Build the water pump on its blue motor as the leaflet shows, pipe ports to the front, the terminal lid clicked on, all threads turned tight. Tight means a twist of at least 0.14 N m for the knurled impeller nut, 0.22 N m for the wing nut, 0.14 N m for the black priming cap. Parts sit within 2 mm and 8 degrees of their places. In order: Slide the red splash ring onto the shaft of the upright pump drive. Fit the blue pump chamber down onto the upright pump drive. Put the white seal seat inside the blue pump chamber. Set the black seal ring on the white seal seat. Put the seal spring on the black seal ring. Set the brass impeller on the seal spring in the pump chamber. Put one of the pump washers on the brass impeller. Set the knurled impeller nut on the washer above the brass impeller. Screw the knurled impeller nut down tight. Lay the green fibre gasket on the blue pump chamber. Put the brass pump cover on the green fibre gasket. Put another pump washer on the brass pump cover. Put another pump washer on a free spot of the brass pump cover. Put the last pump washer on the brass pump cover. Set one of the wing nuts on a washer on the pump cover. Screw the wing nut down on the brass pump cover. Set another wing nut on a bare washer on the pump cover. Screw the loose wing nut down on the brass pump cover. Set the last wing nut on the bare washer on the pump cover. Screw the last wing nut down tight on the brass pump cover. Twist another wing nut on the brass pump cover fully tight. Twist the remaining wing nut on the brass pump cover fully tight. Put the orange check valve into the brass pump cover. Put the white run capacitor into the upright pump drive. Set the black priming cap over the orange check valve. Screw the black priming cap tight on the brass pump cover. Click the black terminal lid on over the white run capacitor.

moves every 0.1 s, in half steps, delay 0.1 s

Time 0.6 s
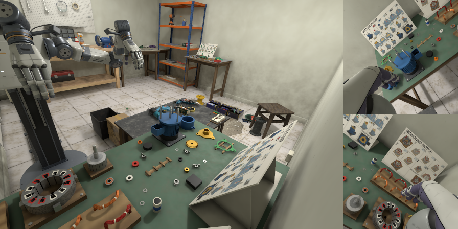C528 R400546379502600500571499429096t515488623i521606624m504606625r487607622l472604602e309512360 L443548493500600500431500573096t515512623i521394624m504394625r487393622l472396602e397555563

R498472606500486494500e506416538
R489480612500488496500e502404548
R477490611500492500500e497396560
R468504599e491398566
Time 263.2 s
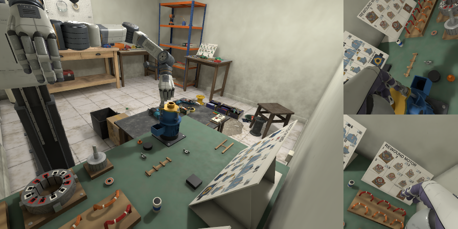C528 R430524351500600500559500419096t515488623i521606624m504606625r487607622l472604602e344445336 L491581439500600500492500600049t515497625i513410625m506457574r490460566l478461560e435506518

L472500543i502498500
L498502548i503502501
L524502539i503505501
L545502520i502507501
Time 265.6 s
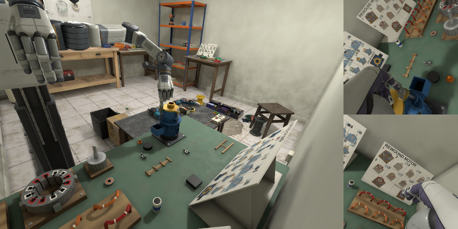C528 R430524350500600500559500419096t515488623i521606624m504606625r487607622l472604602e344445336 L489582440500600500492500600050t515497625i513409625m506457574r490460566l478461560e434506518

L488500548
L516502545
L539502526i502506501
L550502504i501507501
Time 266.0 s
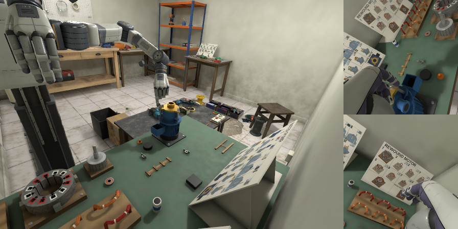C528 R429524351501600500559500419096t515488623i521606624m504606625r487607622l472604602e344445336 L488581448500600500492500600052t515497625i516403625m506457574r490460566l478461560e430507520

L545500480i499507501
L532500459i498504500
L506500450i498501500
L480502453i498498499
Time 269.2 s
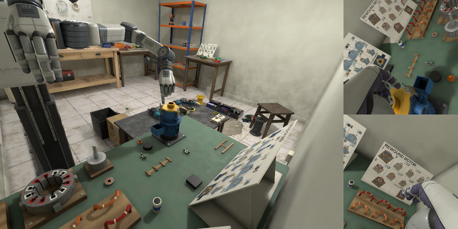C528 R429524351501600500559500419096t515488623i521606624m504606625r487607622l472604602e345444336 L493576442500600500492500600049t515497625i515409625m506457574r490460566l478461560e436506518

L500502502
hold
hold
hold
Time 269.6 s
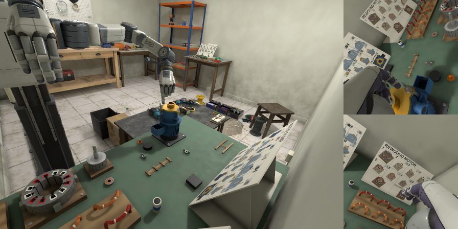C528 R429524351501600500559500419096t515488623i521606624m504606625r487607622l472604602e345444336 L493576442500600500492500600049t515497625i515409625m506457574r490460566l478461560e436506518

L499492484500484500500i500501499
L495486466500468500500t500495496i500510488
L492492446500456500500t501490488i501512482
L495502436500450500500t500488483i501510485
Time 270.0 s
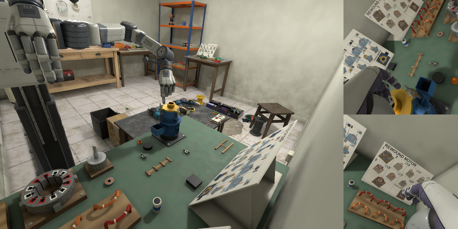C528 R429524351500600500559500419096t515488623i521606624m504606625r487607622l472604602e345444336 L493575438500600500479500598042t516494623i515417619m506457574r490460566l478461560e436503517

L499512432500446500500t500491486i501509493e537468476
L505518436500448500500t500489492i501510499e543490472
L511522438498450500500t501491498i501505500e545516474
L518526441498446500500t501496499i501504500
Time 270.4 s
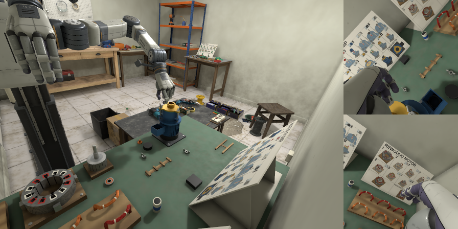C528 R429524351501600500559500419096t515488623i521606624m504606625r487607622l472604602e344445336 L493577426500600501447499585022t516480607i517430608m506457574r490460566l478461560e444500512

L526532441500442500500i500502500
L536542441500436498500t500500499
L546548444500434498500t500497500
L552554450500430498500t499500500i500501500
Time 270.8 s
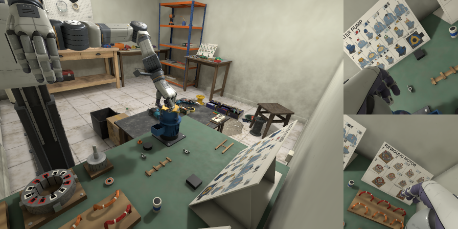C528 R429524351501600500559499419096t515488623i521606624m504606625r487607622l472604602e344445336 L498584414499600500419500558018t517477606i517432608m506457574r490460566l478461560e458508501

L556556460500430498500t500496499i501505498m500500499r500500498l501500499
L555560468500430498500t500499500i500501500m500499500r500500499l501500500
L557564476502430500500t501495499i501504498m500500499r500500499l500500499
L555568482502430500500t501500501i500497501m500500501r500500501l500500501
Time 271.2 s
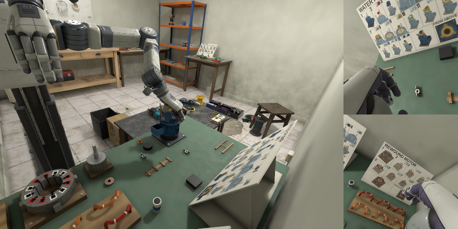C528 R429524351501600500559500419096t515488623i521606624m504606625r487607622l472604602e344445336 L509595406500600499401500516013t517474606i518435607m506456574r490460565l479461559e471514484

L555570486502430500500e544532400
L550574492502430498500i499497501
L546574494500432498500
L534576499500434500500
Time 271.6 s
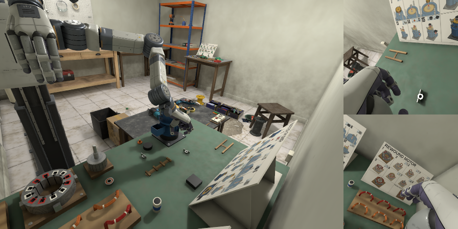C528 R429524351501600500559500419096t515488623i521606624m504606625r487607622l472604602e345445336 L520611403500600500407500464014t518474607i517432608m506457574r490460566l479461560e479521464

L526574501500438500500
L516566501502448500500
L508556500502464498500
L502534500500480498500
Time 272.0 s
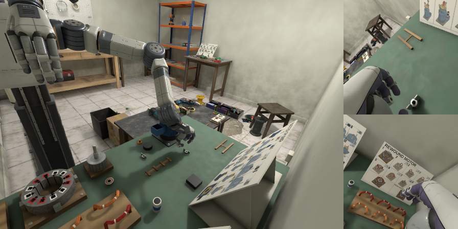C528 R429524351501600500559500419096t515488623i521606624m504606625r487607622l472604602e344445336 L524623403500600500424500435014t518474607i517432608m506457574r490460566l479461560e480530451

hold
L500502500500498500500
L500500500
hold
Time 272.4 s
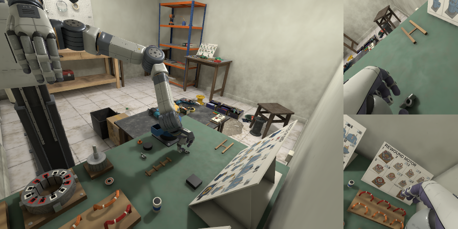C528 R429524351501600500559500419096t515488623i521606624m504606625r487607622l472604602e344445336 L524626404500600500428500431014t518474607i517432608m506457574r490460566l479461560e479532449

L502502498
L508512496500504500500
L512522495500506500500
L510526496
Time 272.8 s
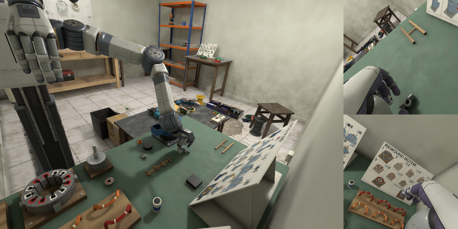C528 R429524351501600500559500419096t515488623i521606624m504606625r487607622l472604602e344445336 L525627403500600500427500432014t518474607i517432608m506457574r490460566l479461560e479533448

L504524498
L500520498e498504490
L500514500e500502490
L500508500
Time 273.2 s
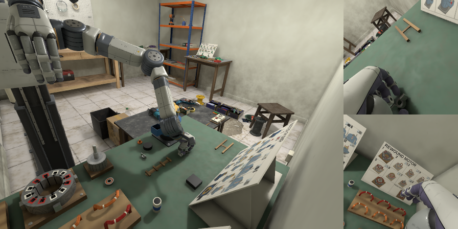C528 R429524351501600500559500419096t515488623i521606624m504606625r487607622l472604602e344445336 L526632403500600500426500433014t518474607i517432608m506457574r490460566l479461560e479534446

hold
L500502500
hold
Lt500499500i500501500
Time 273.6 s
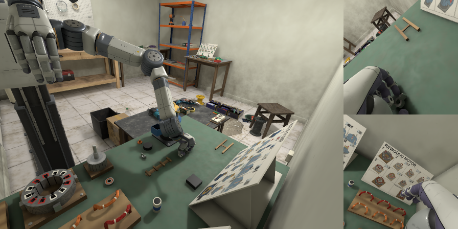C528 R429524351501600500559500419096t515488623i521606624m504606625r487607622l472604602e344445336 L526632403500600500426500433014t518474607i517432608m506457574r490460566l479461560e479534445

Lt500495500i501505500
hold
Li501505500
Lt500498500i500505500
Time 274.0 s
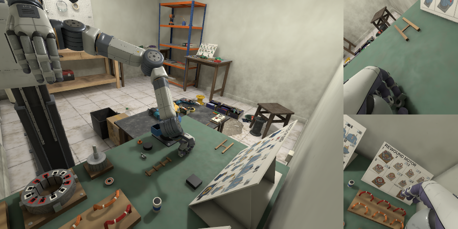C528 R429524351501600500559500419096t515488623i521606624m504606625r487607622l472604602e344445336 L526632403500600500426500433008t518470607i518437608m506457574r490460566l479461560e479534445

Li500505500
Lt500503500i499500500
Lt500501499i500501499m500499500r500500499l500500499
L500502500t500498498i501503498m500500497r500500497l500500497
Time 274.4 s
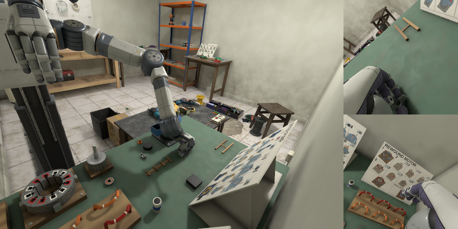C528 R429524351501600500559500419096t515488623i521606624m504606625r487607622l472604602e344445336 L526632403500600500426500433007t518470607i518440608m506457574r490460566l479461560e479534445

Lt500495498i501505498l501500497
Lm500500497r500500497
Lt500498500m500500497r500500497l501499497
L500502500t500499500i500502499m500500497
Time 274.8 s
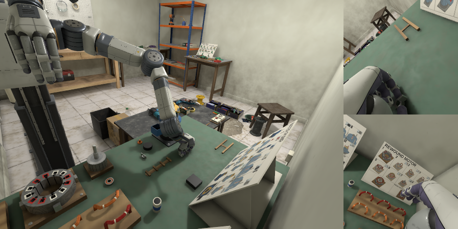C528 R429524351501600500559500419096t515488623i521606624m504606625r487607622l472604602e344445336 L526633403500600500426500433004t518468606i518441607m507456570r490460563l479461557e479534445

Lm500500497r500499498
Ll500500499
hold
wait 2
L500482500500502500500t500498499i501504499r500499499
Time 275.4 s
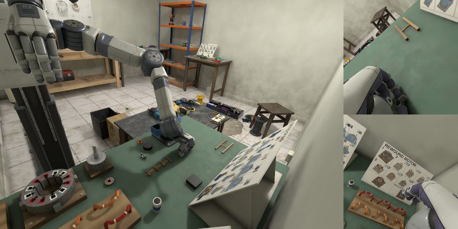C528 R429524351501600500559500419096t515488623i521606624m504606625r487607622l472604602e344445336 L526633403500600500426500433004t518468606i518441607m507456567r490459560l479460554e479535445

L502460502500506500500m500499499r500499498l500499499
L506434506500516500500m500499498
L509420514500524502500t500500499i500503499m500500499
L515408527500532500500m500500501r499500500
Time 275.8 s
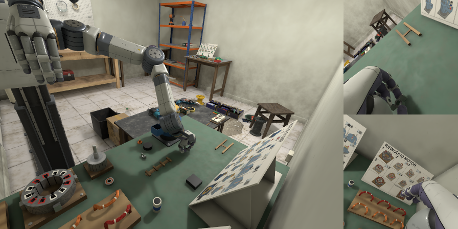C528 R429524351501600500559500419096t515488623i521606624m504606625r487607622l472604602e344445336 L527624403500600501421501438004t518467606i519441608m507455566r490458559l479459553e480528453

L518402541498536500500r499500501l500500501
L520404555500538500500m500500502
L521408563500538502500i501503498r500500501
L515412571500538500500i501502498
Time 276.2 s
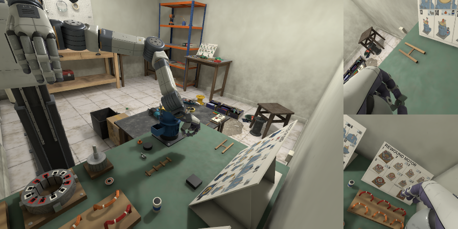C528 R429524351501600500559500419096t515488623i521606624m504606625r487607622l472604602e344445336 L530605412500600500409500459004t518468606i518441608m507456567r490458560l478459554e476518472

L509416578500538500500
L496422584500538500500i500502499l501501500
L486424588500538500500
L468432587498538502500e415470609
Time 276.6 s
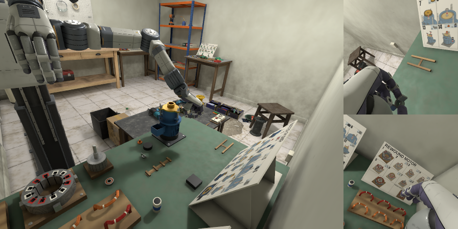C528 R429524351501600500559500419096t515488623i521606624m504606625r487607622l472604602e344445336 L531589427500600501401500484004t518468606i519441607m507456568r490458560l479460554e465510493

L452442584498538502500e404476602
L437454577500538500500
L427466567500536500500t500498500i501504499
L426478551500532500500i501503499m500500499
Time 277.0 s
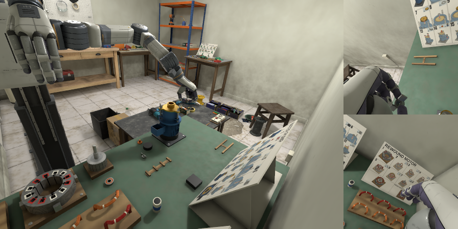C528 R429524351501600500559500419096t515488623i521606624m504606625r487607622l472604602e344445336 L521578443501600500400501509004t518468606i518441608m507456568r490458560l479460554e446505511

L434490537500526502500i501504498r500500499
L453508522500518502500t499499499i500503498
L474520511500512502500
L488520503m500500501r500500501
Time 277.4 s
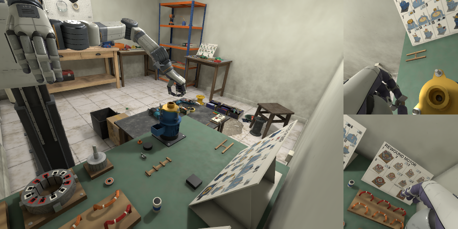C528 R429524351501600500559500419096t515488623i521606624m504606625r487607622l472604602e344445336 L510577450500600500403500525004t518467606i518441608m507456567r490459559l479460554e436501517

hold
hold
hold
hold
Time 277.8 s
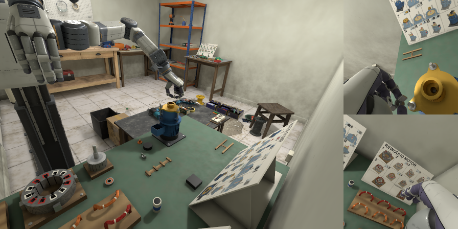C528 R429524351501600500559500419096t515488623i521606624m504606625r487607622l472604602e344445336 L509579450500600500404500527004t517468606i518441608m507456568r490459560l479460554e436501517

hold
L500510492
L499518484
L497518486
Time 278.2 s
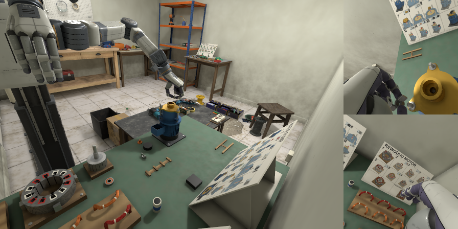C528 R429524351501600500559500419096t515488623i521606624m504606625r487607622l472604602e344445336 L509581449500600500404500527004t517468606i518441608m507456568r490459560l479460554e437502516

L498512494e504514498
L500508500e498510504
L500506500e500504502
L500506500
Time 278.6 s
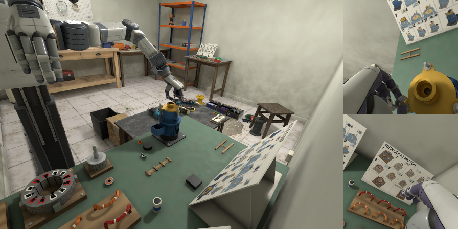C528 R429524351501600500559499419096t515488623i521606624m504606625r487607622l472604602e345444336 L508582448500600500404500527004t517468606i518441608m507456568r490459560l479460554e438503516

L500508500
hold
L500504500
Lt500499500i501504498
